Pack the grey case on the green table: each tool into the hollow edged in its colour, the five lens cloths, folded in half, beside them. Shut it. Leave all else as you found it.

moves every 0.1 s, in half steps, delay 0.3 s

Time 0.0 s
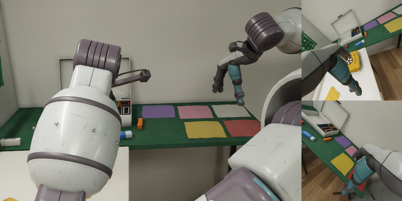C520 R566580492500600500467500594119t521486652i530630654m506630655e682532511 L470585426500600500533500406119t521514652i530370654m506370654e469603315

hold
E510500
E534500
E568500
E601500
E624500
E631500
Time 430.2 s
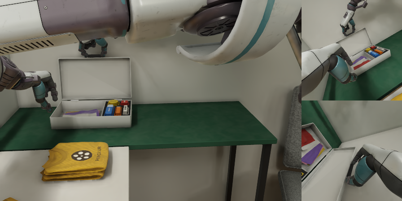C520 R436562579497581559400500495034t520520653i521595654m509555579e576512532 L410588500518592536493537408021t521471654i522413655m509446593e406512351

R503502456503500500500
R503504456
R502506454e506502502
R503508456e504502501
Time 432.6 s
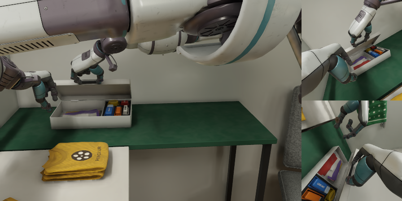C520 R439581530497577564400500495034t521520653i521595654m509555579e576529528 L410588500518592536493537408021t521471654i522413655m509446593e406512350

R502542486502500501500
R502546486
R500546487
R501544490501500498500
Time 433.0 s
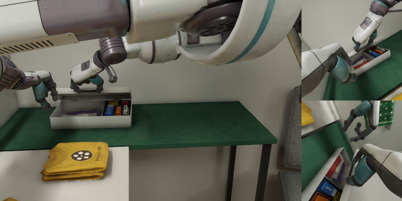C520 R439589524496576565400499495034t522520653i521595654m509555579e575533526 L410588500518592536493537408021t521471654i522413655m509446593e406512351

R501548493
R501546496503500500500e498520490
R501542498e498518493
R501536498t499516498i502483498m500501500e498516493
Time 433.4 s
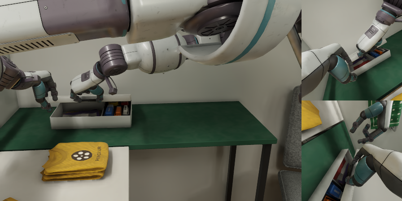C520 R439597521497575566400500495034t522520653i521595654m509555579e575539523 L410588500518592536493537408021t521471654i522413655m509446593e406512351

R502528501
R500518503
R502510504
hold
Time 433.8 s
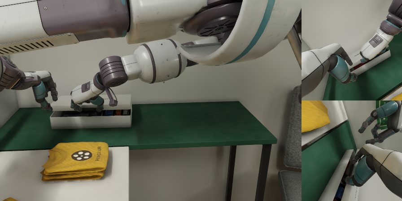C520 R439605520496575567400500495035t522520653i521595654m509556579e574543522 L410588500518592536493537408021t521471654i522413655m509446593e406512350

R500502506
hold
hold
R500502506
R500506503
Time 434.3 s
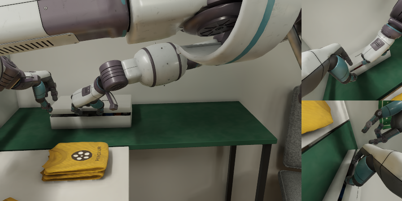C520 R439607519496575567400500495035t522520653i521595655m509556579e574544521 L410588500518592536493537408021t521471654i522413655m509446593e406512351

R500510503
R500514503
R500514503
R500516503
R502516504
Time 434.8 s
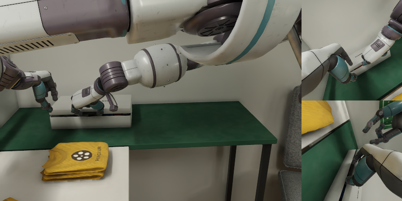C520 R439609519496574567400499495035t521520653i521595655m509556579e574545521 L410588500518592536493537408021t521471654i522413655m509446593e406512351

R502514504
R500512506
hold
hold
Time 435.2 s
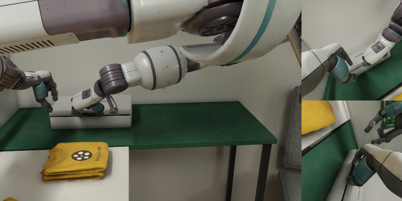C520 R439611519497575567400500495035t520521653i521595655m509556579e574546520 L410588500518592536493537407021t521471654i522413655m509446593e406512351

hold
R499504504
R499506504
hold
R499508504
hold
R499510504
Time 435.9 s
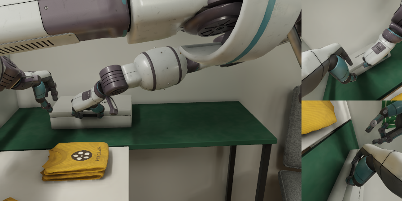C520 R439611519497574567400500495035t520520653i521595655m509556579e574546520 L411588500518592536493537408021t521471654i522413655m509446593e406512351

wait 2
R500506503t500512498i502487498
Rt500504500i501496500 Lt500504500i499496500
R500504503t500499500i500501500 Lt500508500i499493500
R502502501 Lt500510500i499490500
Rt500499500 Lt500511500i499489500
R500498500i500501500 Lt500511500i500489500
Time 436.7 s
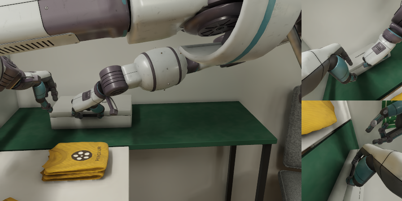C520 R439611519497574567400500495037t520519653i521596655m509556579e574547520 L410588500518592536493537408026t521474654i522410655m509446593e406512351

R500494494t500497500i500502500 Lt500512500i500489500
R500490487t500493500i500507500m500499504 Lt500512500i500489500
R502484476t501491500i500510500m500500507e496492502 Lt500512500i500489500
R506478468t501490500i500510500m500500507e496490502 Lt500511500i500489500
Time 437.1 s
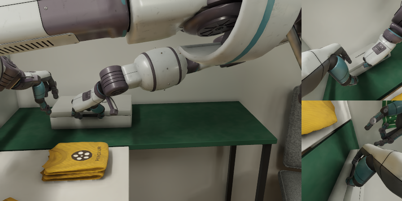C520 R439611519497575567400500495038t520518653i521598655m509556579e574547520 L410588500518592536493537408043t521486654i521398655m509446593e406512350

R514470468499506502500t501490500i500510500m500500507e500494503 Lt500511500i500489500
R522468474494512500500t501489500i500510500m500499506 Lt500511499
R528468479493514499500t501489500i501510500m500499505 Lt500510498i500491498
R530466483492516501500t500489500i500510500m500499503 Lt501508498i501493498
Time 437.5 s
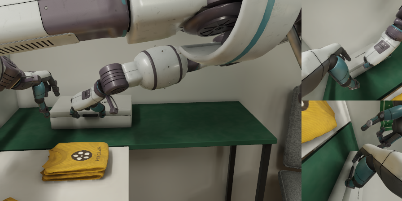C520 R440607513496575567400500495054t520508653i521608655m509556586e574545521 L410588500518592536493537408066t521500654i521383655m509446593e406512351

R531466485492516501500t500490500i500507500 Lt500505499
R531466485492516501500t500491499i500509498m500500501
R531464485494516500500
R533468483493518499500t500497499e505494504 Li500499500
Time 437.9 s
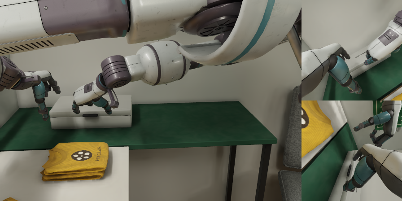C520 R447600509503579562400498507076t521492653i521623655m509554592e576545521 L410588500518592536493537408084t521513652i522372653m509446593e406512351

R531468485493518499500
R531466485492516501500
R531468485492516501500
R531466485493516499500
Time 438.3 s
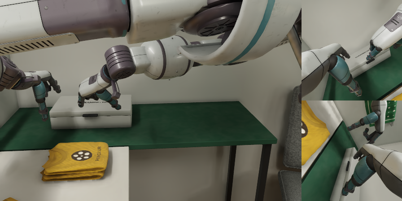C520 R454592505509582557402498519085t521487652i521629653m509554593e578545522 L410588500518592536493537408085t521514652i522370653m509446593e406512351

R530468483493516499500
R527470486494514500500
R522478490494512500500
R516484493496508499500
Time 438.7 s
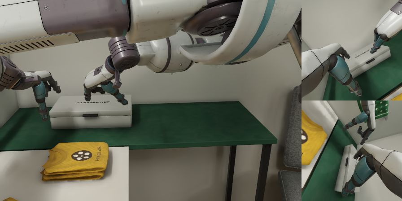C520 R460586502514585551404499528085t521486652i521629653m509554593e579545523 L410588500518592536493537408085t521514652i522371653m509446593e406512351

R508492496
hold
hold
hold
